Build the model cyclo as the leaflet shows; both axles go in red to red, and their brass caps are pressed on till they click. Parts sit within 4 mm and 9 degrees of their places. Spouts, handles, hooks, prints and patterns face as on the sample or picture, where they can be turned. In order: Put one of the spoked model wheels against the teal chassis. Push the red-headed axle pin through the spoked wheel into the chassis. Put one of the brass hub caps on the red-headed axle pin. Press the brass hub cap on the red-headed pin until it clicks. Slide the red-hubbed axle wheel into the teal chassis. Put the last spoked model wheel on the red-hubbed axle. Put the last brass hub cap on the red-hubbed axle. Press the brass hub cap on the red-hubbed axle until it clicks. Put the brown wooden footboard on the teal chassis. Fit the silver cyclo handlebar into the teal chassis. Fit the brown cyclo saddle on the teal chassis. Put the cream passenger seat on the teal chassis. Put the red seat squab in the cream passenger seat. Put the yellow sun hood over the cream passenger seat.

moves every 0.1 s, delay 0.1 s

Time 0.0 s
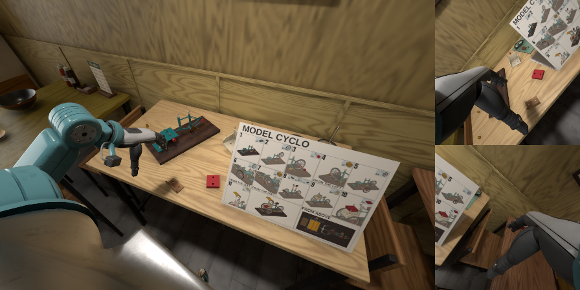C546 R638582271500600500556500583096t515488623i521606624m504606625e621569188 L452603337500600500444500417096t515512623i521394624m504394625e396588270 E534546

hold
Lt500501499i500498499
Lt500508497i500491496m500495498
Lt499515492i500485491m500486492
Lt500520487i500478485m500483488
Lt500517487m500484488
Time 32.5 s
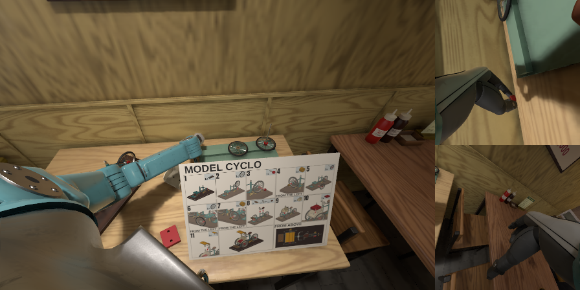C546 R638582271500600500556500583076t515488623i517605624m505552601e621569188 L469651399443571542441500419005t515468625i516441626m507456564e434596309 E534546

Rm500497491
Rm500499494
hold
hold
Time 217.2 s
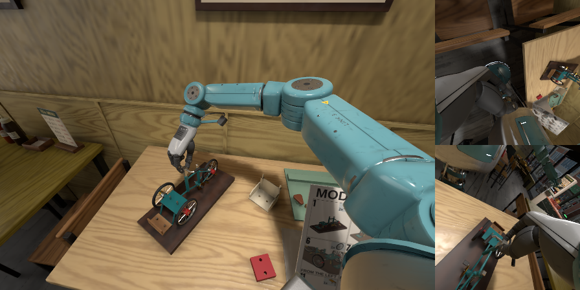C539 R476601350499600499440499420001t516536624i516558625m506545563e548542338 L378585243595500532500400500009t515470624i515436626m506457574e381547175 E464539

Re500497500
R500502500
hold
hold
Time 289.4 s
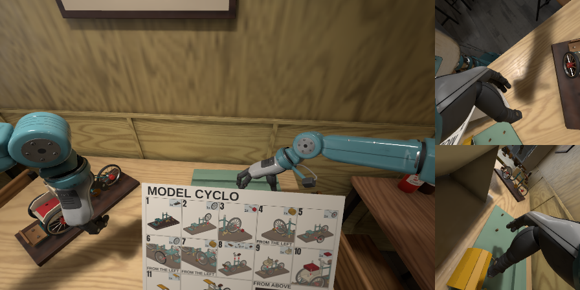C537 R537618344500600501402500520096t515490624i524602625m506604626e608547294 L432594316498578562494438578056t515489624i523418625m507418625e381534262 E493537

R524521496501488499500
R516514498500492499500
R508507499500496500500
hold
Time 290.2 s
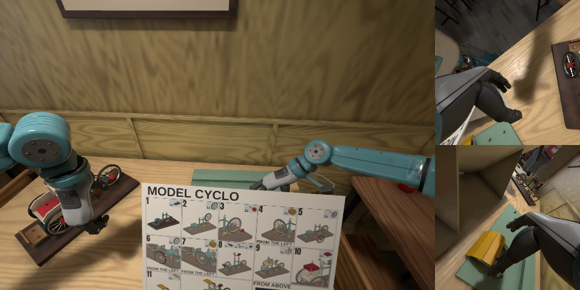C537 R546627343500600502400500504096t515490624i524602625m506604626e611554291 L432594316497578562494438578056t515489624i523418625m507418625e381534262 E493537

R500520500
R500518500501500500500
R500510500
R500504500
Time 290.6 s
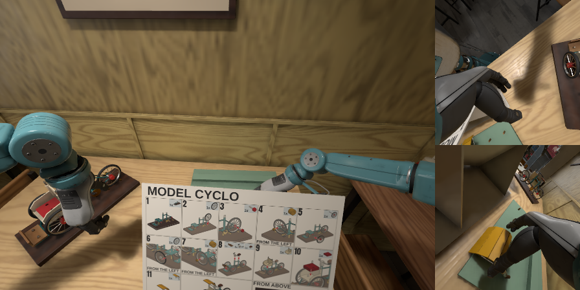C537 R546635343500600503400500504096t515490624i524602625m506604626e609557292 L432594316497579562494438578056t515489624i523418625m507418625e381534262 E493537

hold
Rt500503501i500499500m500498500
Rt500509501i500493500m500492500
Rt500513501i500490500m500489500
Rt500510500m500489500
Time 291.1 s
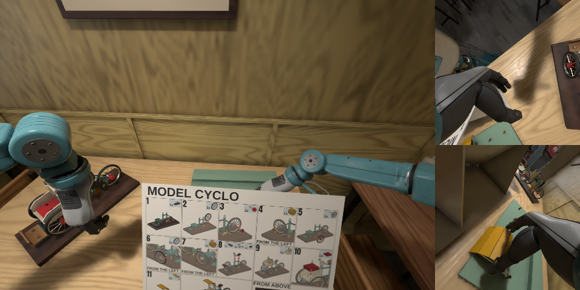C537 R546635343500600503400500504087t515496625i523597627m506599626e609558292 L432594316497579562494438578056t515489624i523418625m507418625e381534262 E493537

Rt500501500i500501500m500501500
Rt500505501i500501501m500499500
Rt500515502i500495502m500495500
Rt501522501i499490501m500489499
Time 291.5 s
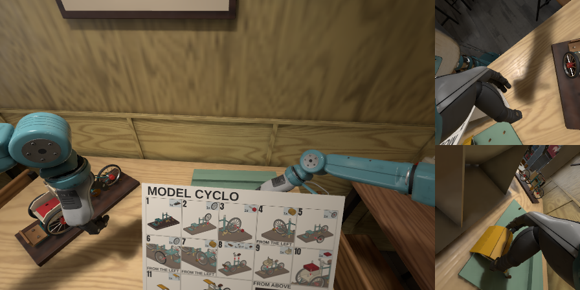C537 R546635343501600503400500504081t515500625i524596626m506596626e609558292 L432594316497579562494438578056t515489624i523418625m507418625e381534262 E493537

R500499500t501519501
R500495499t501520500i499489501m500487500
R500490498i500489501m500488500
R500485499
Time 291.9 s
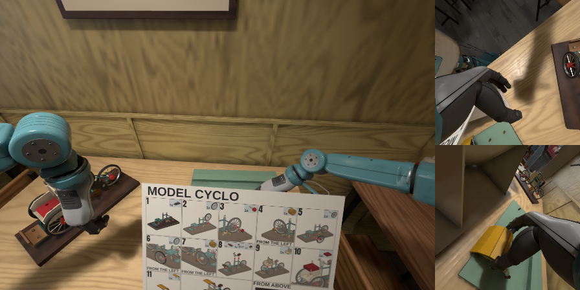C537 R546633343501600503400500504078t515502626i523595626m506595625e609557291 L432594316497579562494438578056t515489624i523418625m507418625e381534262 E493537

R500482500
R500482501
R500485501
R500491501
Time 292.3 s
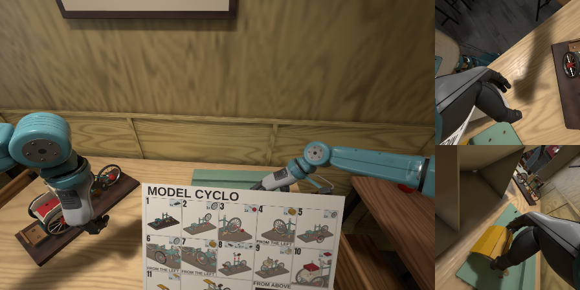C537 R546626343501600503400500504078t515502626i524594626m507595625e611554291 L432594316497579562494438578056t515489624i523418625m507418625e381534262 E493537

hold
hold
hold
B501503502
B504511507
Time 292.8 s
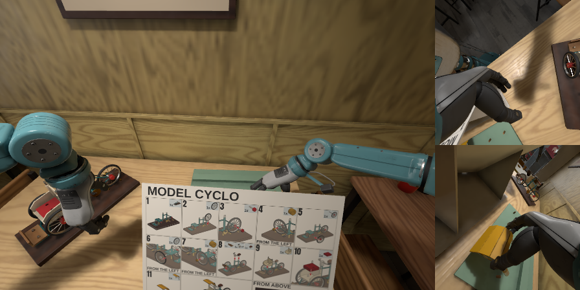C537 R546625343500600503400500504078t515502626i524594626m507595625e611553291 L432594316497579562494438578056t515489624i523418625m507418625e381534262 E493537

B508522514
B512533521
B515542528
B517550533
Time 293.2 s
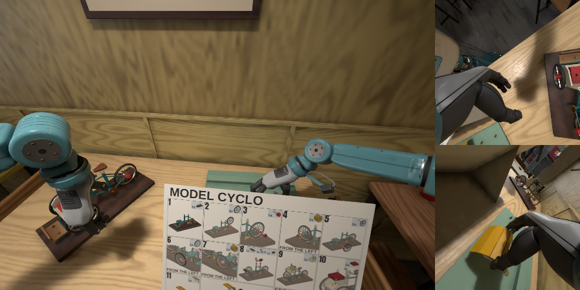C537 R546625343500600503400500504078t515502626i524594626m507595625e614553289 L432594316497578562494438578056t515489624i523418625m507418625e384534263 E493537

B519556537
B520559539
B520560540
B520559539
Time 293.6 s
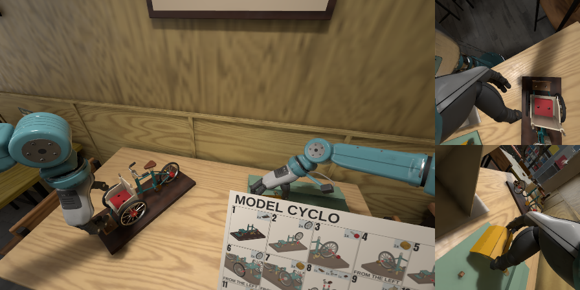C537 R546625343501600503400500504078t515502626i524594626m507595625e616553288 L432594316497579562494438578056t515489624i523418625m507418625e386534263 E493537

B519556537
B517550533
B515542528
B512533522
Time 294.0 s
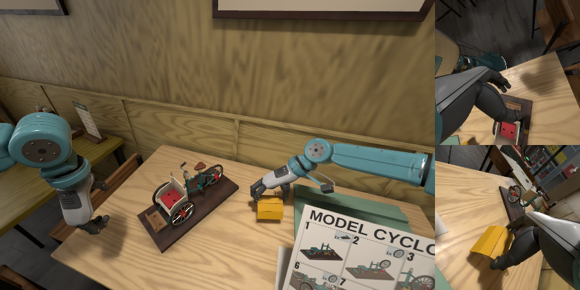C537 R546625343501600503400501504078t515502626i524594626m507595625e615553289 L432594316498579562494438578056t515489624i523418625m507418625e385534263 E493537

B508523516
B504512509
hold
hold
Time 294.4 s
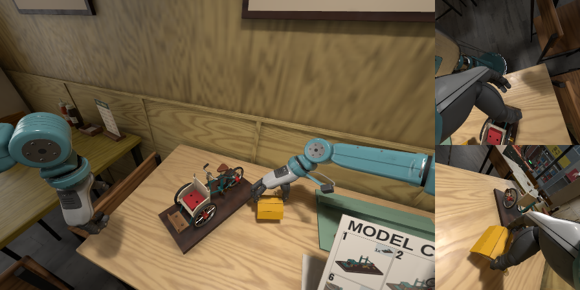C537 R546625343501600503400501504078t515502626i524594626m507595625e612553291 L432594316498579562494438578056t515489624i523418625m507418625e382534262 E493537

hold
hold
hold
hold
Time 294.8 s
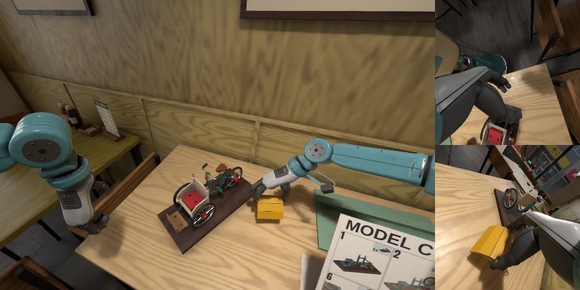C537 R546625343501600503400500504078t515502626i524594626m507595625e611553291 L432594316498579562494438578056t515489624i523418625m507418625e381534262 E493537

hold
R497493501498501501500
R494486502495503502500
R490476504492505504500
R487470505489507505500
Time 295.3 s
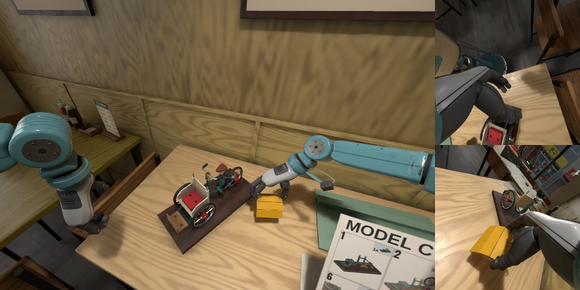C537 R545622343499600500400499506078t515502626i524594626m507595625e611553291 L432594316497579562494438578056t515489624i523418625m507418625e381534262 E493537

R483465506487508506500
R481465506486509507500
R480466507486509507500e487490511
R479469507486509506500
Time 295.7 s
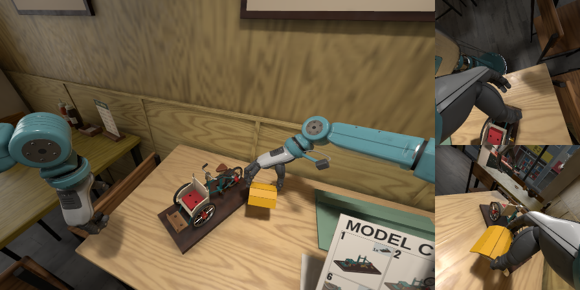C537 R538608345489598483402493518078t515502626i524594626m507595625e607550295 L432594316497579562494438578056t515489624i523418625m507418625e381534262 E493537

R478471508486509506500
R476473508486510506500
R475475507486510506500
R474478506486510506500
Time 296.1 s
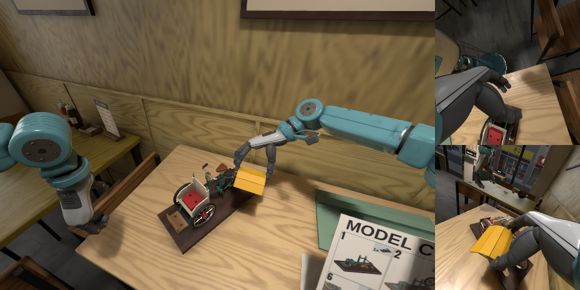C537 R528595347477591465406490533078t515502626i524594626m507595625e600547299 L432594316497579562494438578056t515489624i523418625m507418625e381534262 E493537

R472482506486510506500
R471484506487510506500
R469488505487510505500
R468492503487511505500
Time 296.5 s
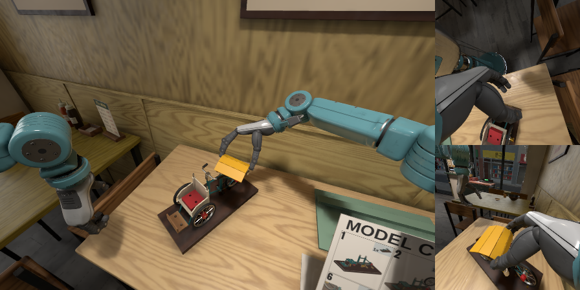C537 R515586349464580452413490549078t515502626i524594626m507595625e593547303 L432594316497579562494438578056t515489624i523418625m507418625e381534262 E493537

R466497500487511505500
R465502498488511505500e489515502
R466506496489511505500
R469510494490510505500
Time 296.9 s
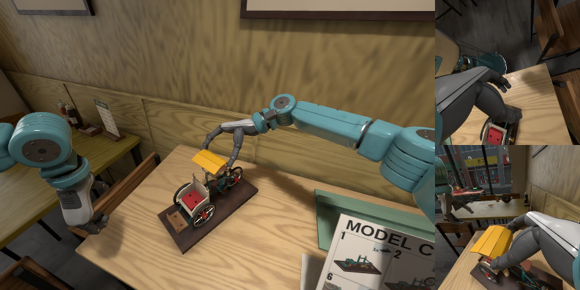C537 R500584349450567444423495563078t515502626i524594626m507595625e587550305 L432594316497579562494438578056t515489624i523418625m507418625e381534262 E493537

R476509493492508504500
R484508494495506502500
R492504497498503501500
hold
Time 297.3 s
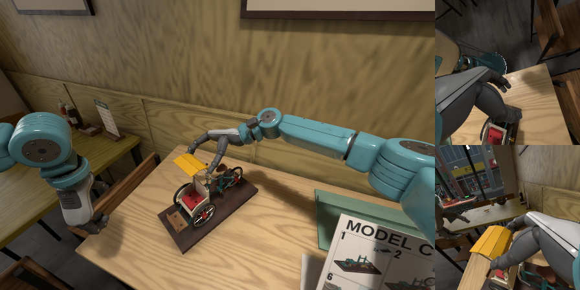C537 R489587347440557444431500572078t515502626i524594626m507595625e585555305 L432594316497579562494438578056t515489624i523418625m507418625e381534262 E493537

hold
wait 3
R501501500
hold
hold
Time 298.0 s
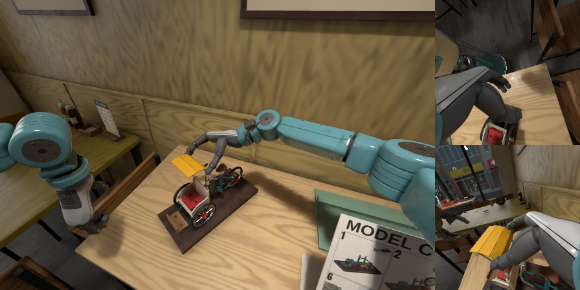C537 R489588347440557444432500573078t515502626i524594626m507595625e585555305 L432594316497579562494438578056t515489624i523418625m507418625e381534262 E493537

hold
R500502499499501500500
R500505498499502500500
R500506498
R500505499500501499500
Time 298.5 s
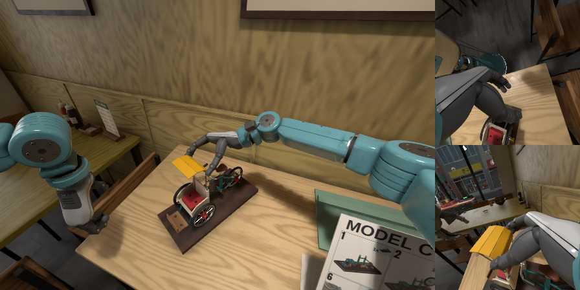C537 R489589346439556444433500574078t515502626i524594626m507595625e585556305 L432594316497579562494438578056t515489624i523418625m507418625e381534262 E493537

R500504500
R500504500
R500505500
R500505500
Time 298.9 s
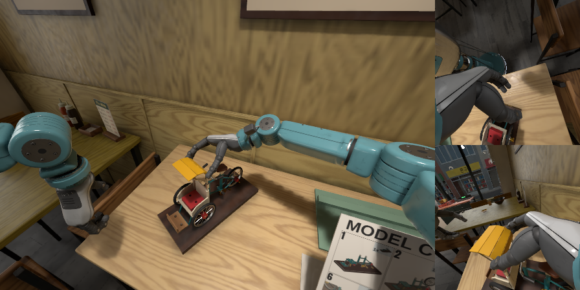C537 R489591346439557445433501575078t515502626i524594626m507595625e586556305 L432594316497579562494438578056t515489624i523418625m507418625e381534262 E493537

hold
hold
hold
R501502500
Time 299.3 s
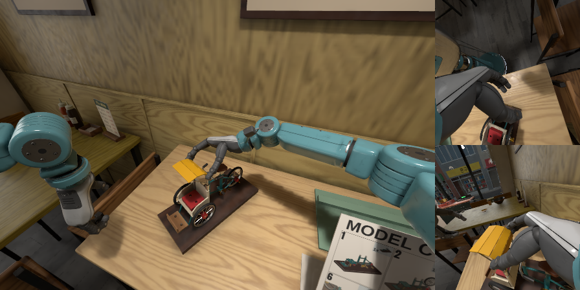C537 R489592346439557445433501575078t516502626i524594626m507595625e585557304 L432594316497579562494438578056t515489624i523418625m507418625e381534262 E493537

R502505500
R502507500
R501507500
R500506499
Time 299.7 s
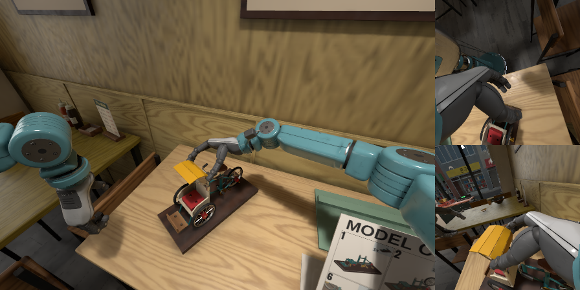C537 R490594346439557445433501575078t516502626i524594626m507595625e585558304 L432594316497579562494438578056t515489624i523418625m507418625e381534262 E493537

R501507499
R501508499
R501509499
hold
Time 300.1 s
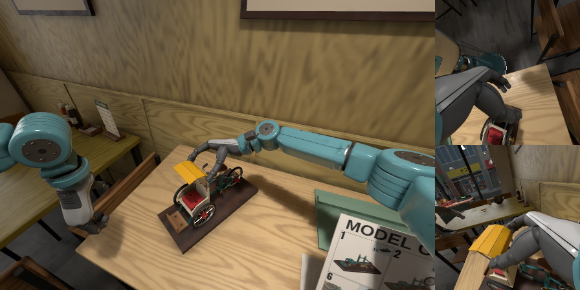C537 R489595346438556445433500575078t518502626i525595626m508595625e585559304 L432594316497578562494438578056t515489624i523418625m507418625e381534263 E493537

R501508498t496520500i498490501
hold
R501507499499500499500
hold
Rt496515500i499492501m499491500
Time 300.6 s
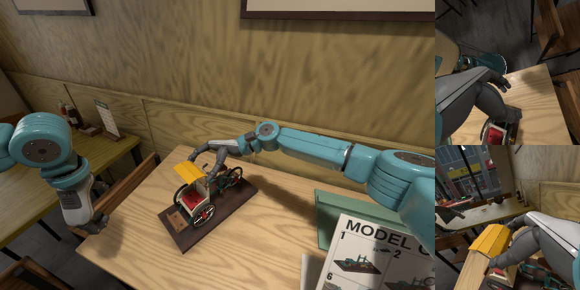C537 R490595346438556445433500575077t519502626i525595626m508595625e585560304 L432594316497578562494438578056t515489624i523418625m507418625e381534263 E493537

R500504500t498505500i500497500m500497500
R500501501t500499500i500501500m500501500
Rt500499500m500501500
Rt500499500i500502500m500502500
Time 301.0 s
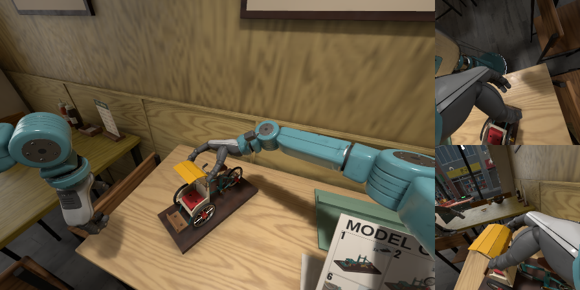C537 R490595346439556445433501575081t519500625i525596626m508596625e585560304 L432594316497579562494438578056t515489624i523418625m507418625e381534262 E493537

R500500500t500499501i500502501m500502500
Rt499494500i499504500m499508500
Rt497491499i499507499m499508500
Rt497492498
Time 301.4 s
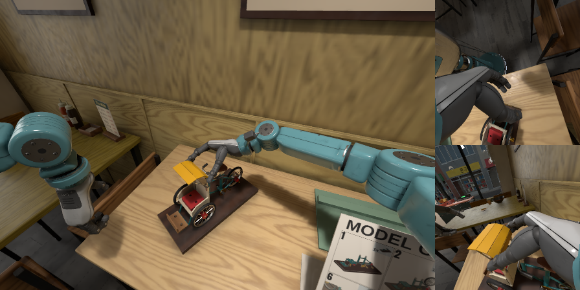C537 R490595346439556444433501575090t519496626i525600626m508601626e585560304 L432593316497578562494438578056t515489624i523418625m507418625e381534262 E493537

hold
Rt498497499m499501500
hold
R500499500
R500493500
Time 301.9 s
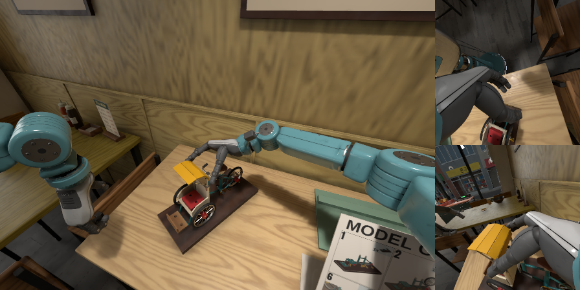C537 R490595346439556444433501575096t515489624i524603625m506605626e585559304 L432594316497578562494438578056t515489624i523418625m507418625e381534262 E493537

R500487500
R500484500e502488502
R499482500e502486502
R499478500
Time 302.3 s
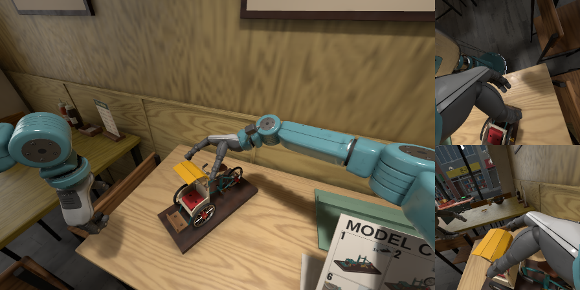C537 R490590346439556445433501575096t515489623i524603625m506605626e586557304 L432594316497578562494438578056t515489624i523418625m507418625e381534262 E493537

R500473500
R501466500
R500462500
R500468500
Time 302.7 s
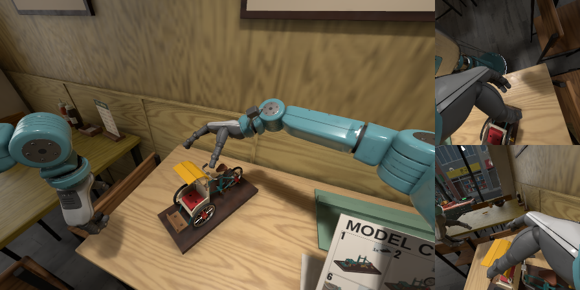C537 R490577346439556445433501575096t515489623i524603625m506605626e587550305 L432594316497579562494438578056t515489624i523418625m507418625e381534262 E493537

R500478500e501485501
R500489500
R500496500
hold
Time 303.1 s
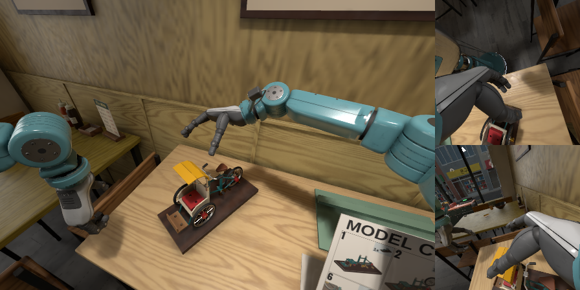C537 R490569346439556445433501575096t515489623i524603625m506605626e588544305 L432593316497579562494438578056t515489624i523418625m507418625e381534262 E493537

hold
hold
hold
hold
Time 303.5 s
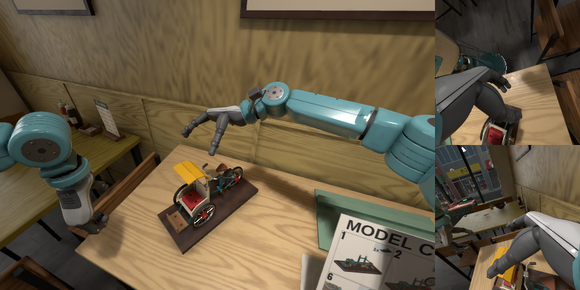C537 R490569346439556445433501575096t515489623i524603625m506605626e588544305 L432593316497578562494438578056t515489624i523418625m507418625e381534262 E493537

hold
hold
hold
hold
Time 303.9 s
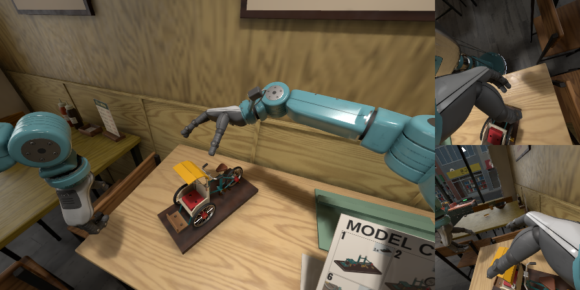C537 R490569346439556445433501575096t515489623i524603625m506605626e588544305 L432593316497578562494438578056t515489624i523418625m507418625e381534262 E493537

done
